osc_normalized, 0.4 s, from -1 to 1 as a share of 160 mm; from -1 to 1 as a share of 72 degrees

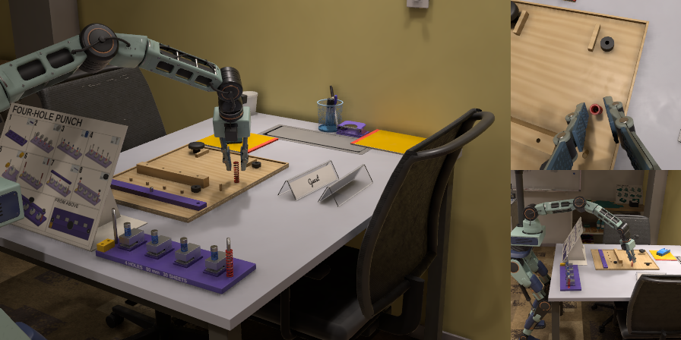R 778 -100 68, 36 25 -90, 58 -81 0, 28. Base. Camera -712 -1403 762, 72 60 -34, 63 -78 -2

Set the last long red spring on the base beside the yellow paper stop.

[0.001, 0.000, -0.015, 0.000, 0.000, -0.003, 0.59, 0.000, 0.000, 0.000]
